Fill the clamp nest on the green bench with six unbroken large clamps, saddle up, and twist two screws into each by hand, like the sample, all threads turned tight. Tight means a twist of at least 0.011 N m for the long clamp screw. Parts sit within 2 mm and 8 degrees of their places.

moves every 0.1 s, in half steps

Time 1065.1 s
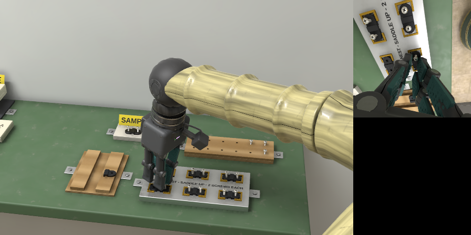C532 R490669466486598511439500421013e570591366

R504474502500496500500e498496501
R520470517500492500500
R539478533500486500500
R557490548500482500500e497516510
R571498557500478500500e495526516
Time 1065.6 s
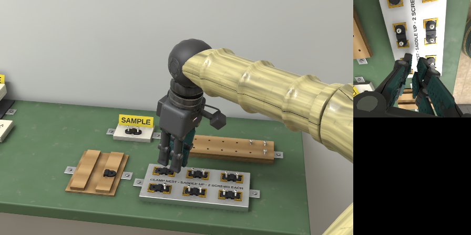C532 R500664474485598509449500414013e570592366

R580500566500474500500e491530519
R585500569500472500500e484528526
R587500572502472499500e480528530
R588500570502472499500e475528533
R584500568502474499500e467526539
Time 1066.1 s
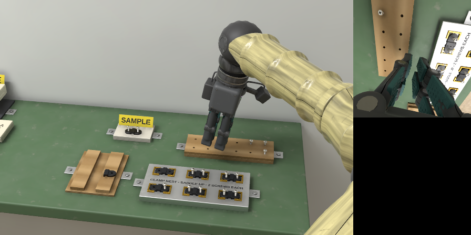C532 R523664493482598504472499404013e565600373

R579500564502476499500e462524540
R564502554500476497500
R551506542502480496500
R534516527503486498500
R521520515502492499500
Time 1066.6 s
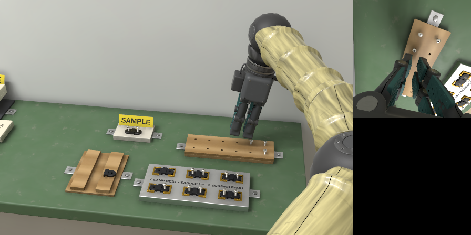C532 R537666504482598502490500401013e556605382

R508514507
hold
R497500500
hold
hold
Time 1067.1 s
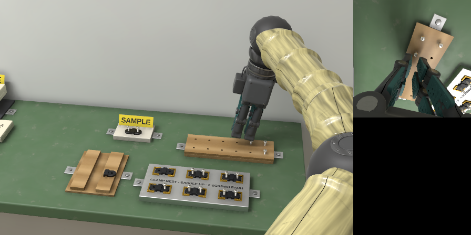C532 R538668505483598502490500400013e555606383

hold
R499506498
R500516500500502500500
R500518500
R500514500
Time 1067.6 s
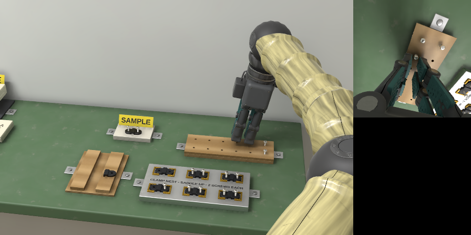C532 R538671505483598502489500401013e555607383

hold
hold
R498500501500500500494
hold
hold
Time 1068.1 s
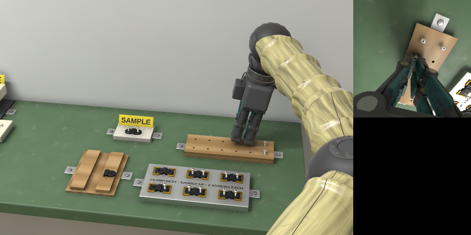C532 R538671505483598502489500401007e555608384

hold
hold
R499500498500500500497
R499500498500500500505
hold
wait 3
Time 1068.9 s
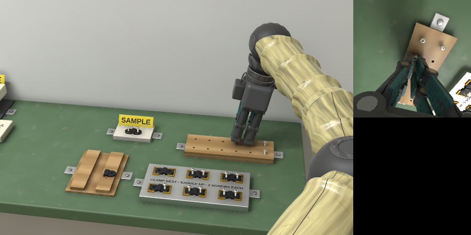C532 R538671504483598502489500401007e555608383

R500484500
R496468498500496500500e500490497
R478458484500484500500e509486491
R457464465500470500500
R434476444500456500500
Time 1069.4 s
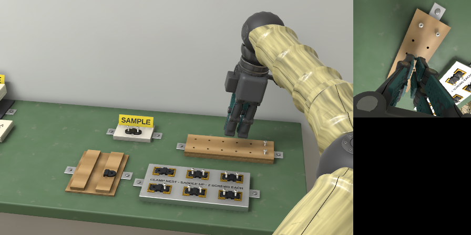C532 R531664499483599500505500400007e557604381

R418490428500448500500e532482472
R406498422498440501500e527494476
R404500419497434502500e520496480
R402500416497432502500e515496484
R404500416498432501500e510496490
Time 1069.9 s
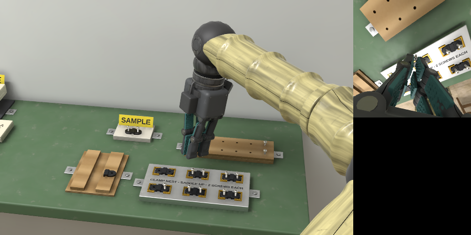C532 R507663478486599491559500419007e564601374

R410500420498432501500e505496494
R414500426498436501500e498496501
R427500437497444500500e495498504
R440500448497452500500e491500509
R460508465498466501500
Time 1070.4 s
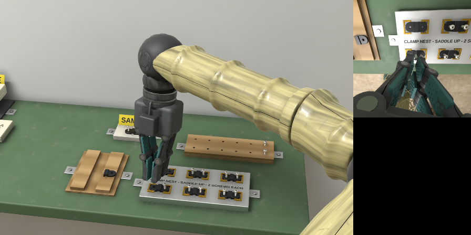C532 R488663461494599485591499459007e564600374

R475516479498480501500
R489516491498490501500
R496510498
R498506501
hold
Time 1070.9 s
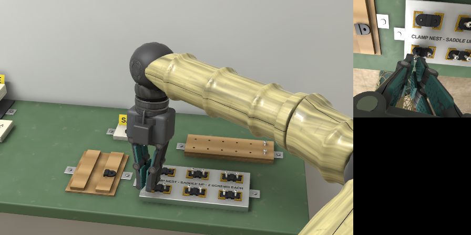C532 R485666460494598484594500465007e564601375

R500500500
hold
hold
R502500503501500504500
R505502504501500509500
hold
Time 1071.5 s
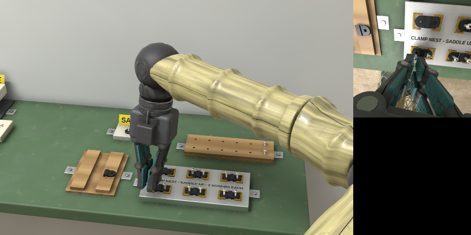C532 R486667460491598484594503465007e565602374

R501502502
R498502501
R500504500
R500504500
R500504500
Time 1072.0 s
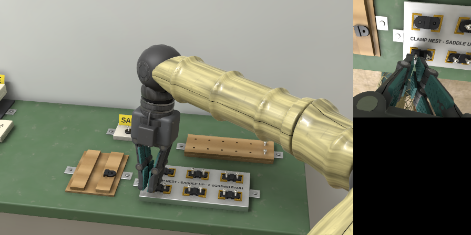C532 R486667460490598484594504465007e565603374

hold
hold
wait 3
R499502498
R499504498
R500506500
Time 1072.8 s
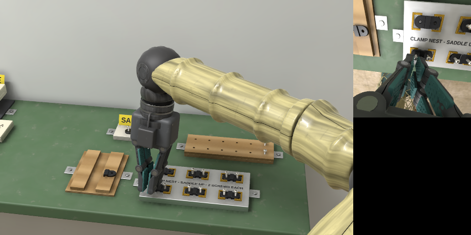C532 R486668460490598484594504465007e565603374

R498506501
hold
hold
hold
hold
R494500502498544497507e502502499
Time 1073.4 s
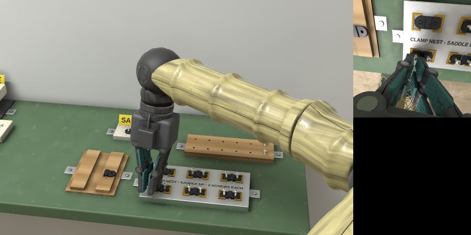C532 R486669460490598485592503462007e565603374

R488502507497588492500
R487502509498604494500e506484491
R490502510500604497500e509486489
R492500513500604500500e511484485
R496500515500602500500e509480486
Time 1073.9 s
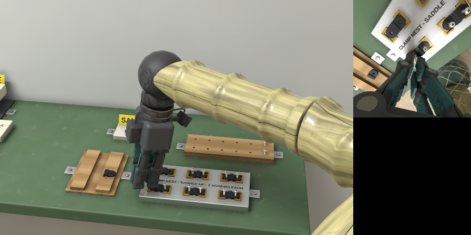C532 R483669463483599496522500403007e567600372

R499502516500600500500e506478488
R501502514500600500500e505470486
R505502514500600500500e500468490
R507500512500598500500e497466492
R508500511500596500500e494464495
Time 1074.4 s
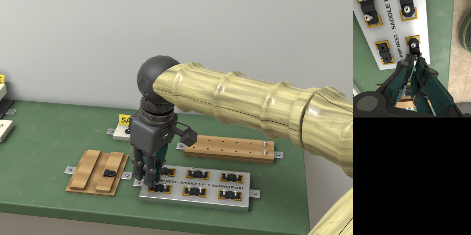C532 R484669467486598511436500423007e567592369

R509500509502594499500e489464498
R510500507500588497500e487464499
R510500503500570500500e487470502
R503500500500530500510e494488502
R495500496500468500505
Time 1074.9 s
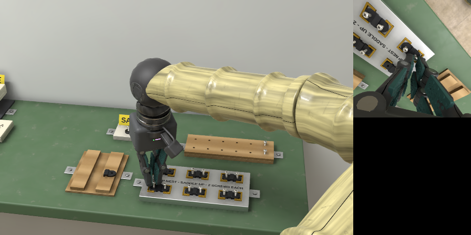C532 R486669468494598517406500465011e565584369

R491500494498422501500e513530498
R490500493500406500500e514538499
R487502489500404500500e511542505
R489498488500402500500e508536504
R493498488500404500500e503534508
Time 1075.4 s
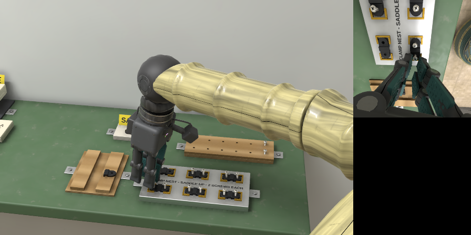C532 R484669466484599506466500406012e567593369

R497500485500404500500e500534510
R498500484498402501500e497526510
R499500486498400501500e494524512
R502498486500398500500e492522513
R508500487500396500500e489518515
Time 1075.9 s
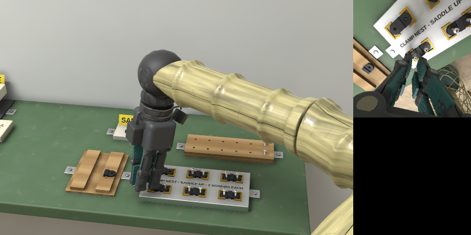C532 R484669462486599491554500416012e566601372

R510500490500408500500e489510513
R507500492500430500495e489508513
R499500498500488500500e498500501
R492500506500554500500e505494494
R491500511500594500500e511488487
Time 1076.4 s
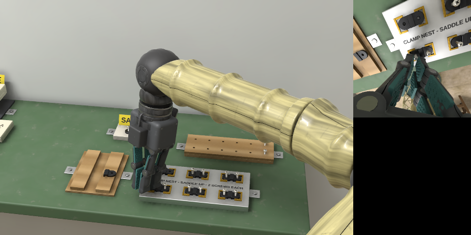C532 R484669461487599489563500422007e565602373

R492500513500606500500e513484483
R495500514500604500500e509480486
R498500514500602500500e506478488
R499500516500600500500e503474490
R503500515500600500500e500468490
